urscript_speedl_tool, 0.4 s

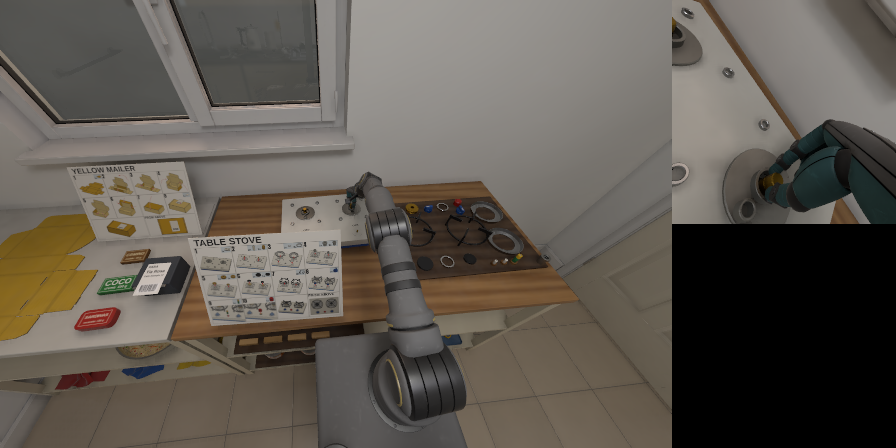R 67 664 694, 0 100 0, -35 0 94, 2, tips 9 28 105, 17 49 106, 5 37 60. Base. Head -6 49. Camera 753, 0 75 66, 100 0 0

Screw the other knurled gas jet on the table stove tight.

speedl(in_tool([0.000, 0.000, 0.000, 0.00, 0.00, 0.00]), a=5)
rq_move(250)
set_thumb([-0.004, -0.033, 0.009])
set_index([-0.008, 0.035, 0.011])
set_middle([0.000, 0.000, 0.000])
set_base([0.000, 0.000, 0.000])
set_head([0.00, 0.00])
